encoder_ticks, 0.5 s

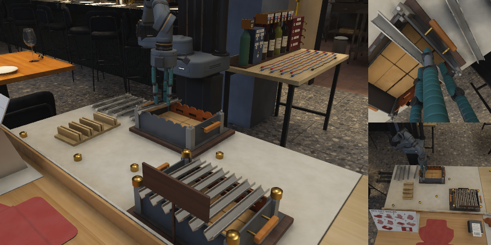R joints 58 -115 40 85 -20 61 42, 394 225 114, 7 1 -100, 2 -100 -1, 41. Torso joints 723. Base. Camera 1200 1071 544, -67 -61 -41, -67 74 0
2705,743,2509,3018,1822,2737,2524,41,723,0,0,2048

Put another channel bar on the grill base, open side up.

2812,685,2397,3161,1852,2712,2507,49,723,0,0,2048
